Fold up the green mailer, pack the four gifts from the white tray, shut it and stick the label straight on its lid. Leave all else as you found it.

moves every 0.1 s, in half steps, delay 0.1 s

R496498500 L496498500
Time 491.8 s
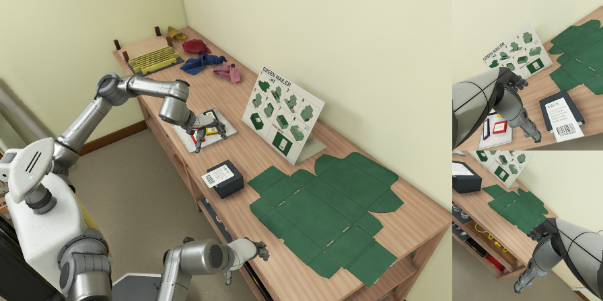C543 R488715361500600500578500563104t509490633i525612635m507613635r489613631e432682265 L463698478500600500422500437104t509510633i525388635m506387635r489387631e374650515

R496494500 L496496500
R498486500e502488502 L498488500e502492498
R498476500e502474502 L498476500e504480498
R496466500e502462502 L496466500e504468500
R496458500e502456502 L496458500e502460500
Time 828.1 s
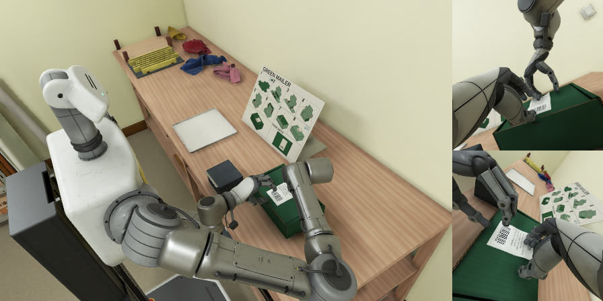C543 R538729436502600499472501596052t513516634i525583636m507585635r489586632e535676327 L513725432566569530447571454032t515473634i525426635m507425636r488425632e390734440

Ri500504500
Ri500504500
Ri500504500
Ri500504500
L501500503
Ri500505500m501505503
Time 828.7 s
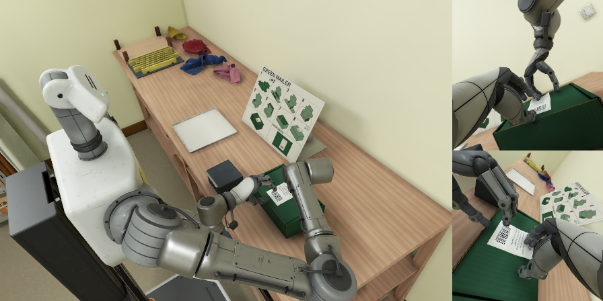C543 R538729436502600499472501596053t513516634i525585635m507586635r489586632e535676327 L513725432566569530447571454032t515473634i525426635m507425636r488425632e390734440

hold
Rm500505504
hold
R494526494 L492490498502502504500t500502500i500497500m500498500r500497500
R492526493 L483476490507508509500
R487524490 L474464485511512513500t499503500i500497500m500497500r500497500
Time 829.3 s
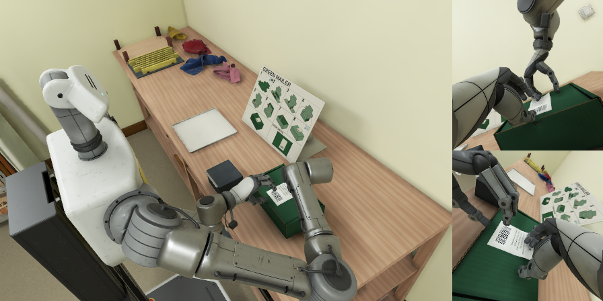C543 R538729436502600499471501596054t513516634i524587635m506586635r489586632e535676327 L511723432565570530444570457035t514475634i525423635m507424636r488423632e389734440

R479524485i501502501 L471460490511512516500t499504500i500497500m500497500r500497500
R469522481 L465462507508514514500m500497500e490500517
R462520477i501499500m503505503 L459468529503518514500t499505500i500495500m500495500r500495500e477500547
R458520477i501498500 L452474557500522512500t500502500i500498500m500498500r500498500e470494592
R458518477i500497500 L446478582497524512500t499505500i500495500m500495500r500495500e458486624
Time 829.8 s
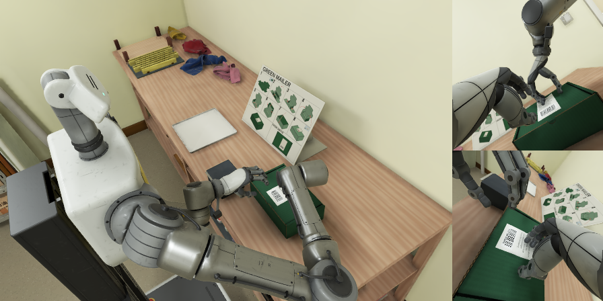C543 R532729433502600499472502596056t513516634i525589636m505588636r489586632e533677323 L502715436559576525430564470045t514480634i525418635m507418636r488418632e384733449

R460516478i500497500m503503502 L445482591497526512500t500502500i500498500m500498500r500499500e451474636
R460514478m503502502 L449482588496526511500t499505500i500495500m500495500r500495500e447462634
R458512477 L457484575497522510500t500501500i500499500m500499500r501499500e454456619
R461510476m503501502 L469486559499516506500t499504500i500496500m500496500r501495500e465458593
R471498478t500498500i500502500m502504502r500502500 L480490544500510504500t500502500i500498500m500498500r500498500
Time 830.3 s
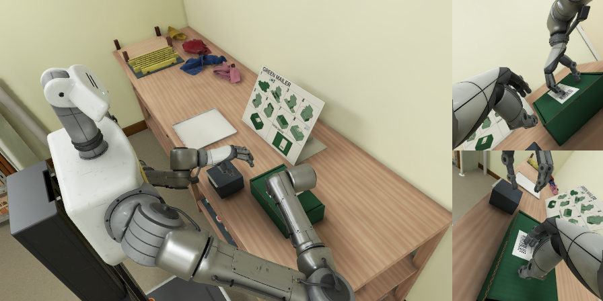C543 R523729429502600498472503596055t513516634i525586636m507588636r489586632e532679319 L490711456556582510419557485053t513484634i525414635m507414636r489414632e372724481

R485478482m502504501 L487492537500508504500t499505500i500495500m500495500r500495500
R501460479499502502500t499497500i500503500m501504500r500503500 L489492533500510504500t500502500i500498500m500499500r500499500
R511452469504510500500t499496500i500504500m499502498r500504500 L489492533500510504500t499504500i500496500m500496500r500496500
R520458451509518501500t500497500i500502500m498499498r500502500 L488492535500510504500t500502500i500499500m500498500r500499500
R527464437512522500500t499495500i500505500m498502499r500505500 L489492533501510505500t499505500i500495500m500495500r500495500
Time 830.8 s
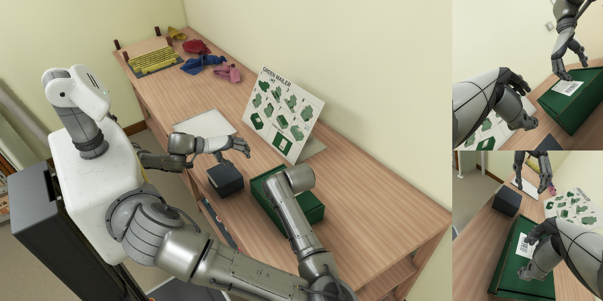C543 R524721421501600500478501598063t512512634i525590636m508592636r489591632e531674310 L487709465553585505416553492064t512489634i525409636m507409636r489409632e367715496

R532470428513524501500t500497500i500502500m499501499r500502500 L490492532501510505500t500502500i500498500m500498500r500498500
R534472425515524502500t499495500i500505500m499505500r500506500 L490492532500508504500t499504500i500495500m500496500r500495500
R534472425515524502500t500498500i500502500m500502500r500502500e461458406 L489492533500508504500t500502500i500498500m500498500r500498500
R533472426514524499500t499495500i500505500m500505500r500505500 L488492535500510504500t499505500i500495500m500495500r500495500
R532472428514526499500t500497500i500503500m500502500r500502500 L488492535500510504500t500502500i500498500m500498500r500498500
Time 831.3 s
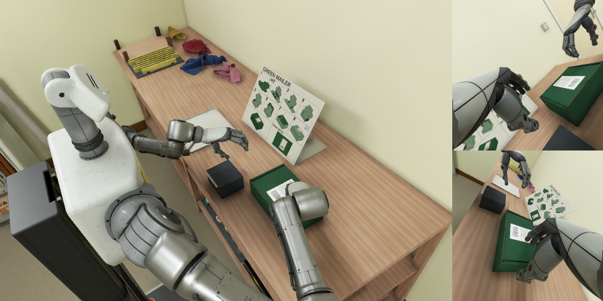C543 R533713403502599513500487599072t511507634i525595636m507596636r488596632e521664285 L485707474549587500413549500073t511493634i525404636m507404636r489404632e361702509

R530472427514526499500t499494500i500506500m500505500r500506500 L490492536500510504500t499505500i500495500m500495500r500495500
R531474430513524501500t500497500i500503500m500502500r500503500 L492494525500508504500t499507500i500493500m500493500r500493500
R530474431513522501500t499495500i500505500m500505500r500506500 L494496513t498510500i500490500m500490500r500490500
R523480446512518500500t499493500i500507500m500507500r500507500 Lt498510499i499493500m500490499r500490499
R512488468507510500500m500507500 Lt499506500i500494500
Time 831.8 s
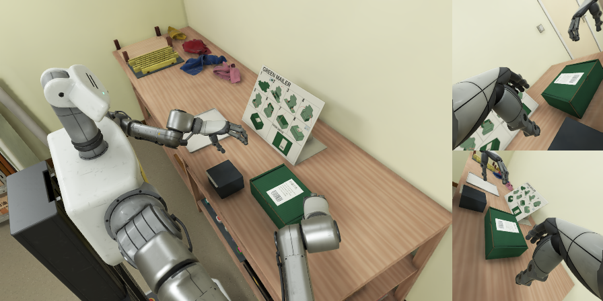C543 R541706386505597524520475595087t510499634i525603636m507603636r488604632e508652267 L484706479547588497412547505096t510505634i525393636m507393636r489392632e359692516

R506496487503504499500
R501498498500502500500
hold
hold
R497500498
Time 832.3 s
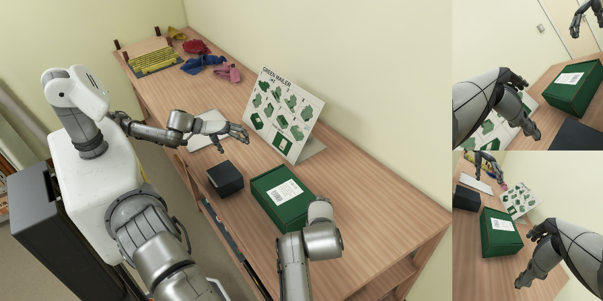C543 R542705385506597525522474594095t510495634i525607636m507607636r488607632e507651266 L484706479547588497412547504101t509507634i525390636m507390635r489389631e359692515

hold
hold
L497500498
hold
hold
hold
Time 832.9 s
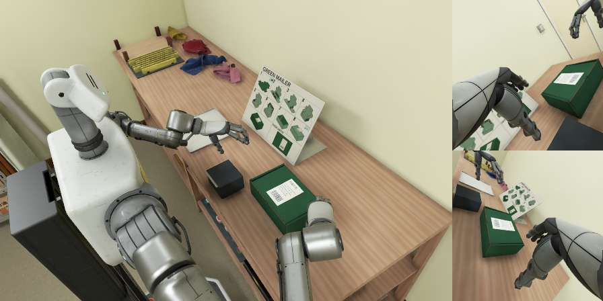C543 R542706385506597525522474594095t510495634i525607636m507607636r488607632e507651265 L484706479547588497412547504101t509507634i525390636m507390635r489389631e358693515

hold
hold
hold
hold
hold
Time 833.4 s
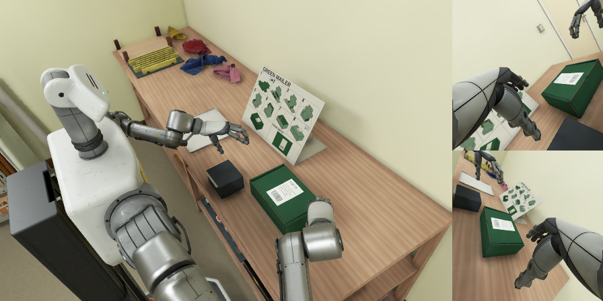C543 R542706385506597525522474594095t510495634i525607636m507607636r488607632e507651265 L484706479547588497412547504101t509507634i525390636m507390635r489389631e358693515

hold
hold
hold
hold
hold
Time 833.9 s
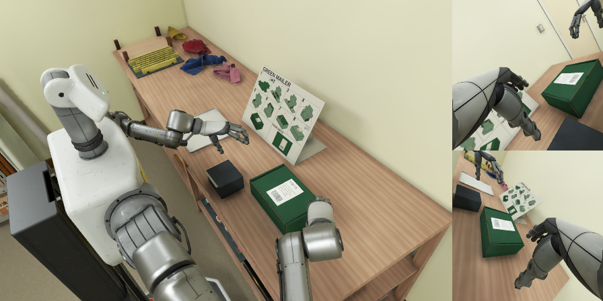C543 R542706385506597525522474594095t510495634i525607636m507607636r488607632e507651265 L484706479547588497412547504101t509507634i525390636m507390635r489389631e358693515

done
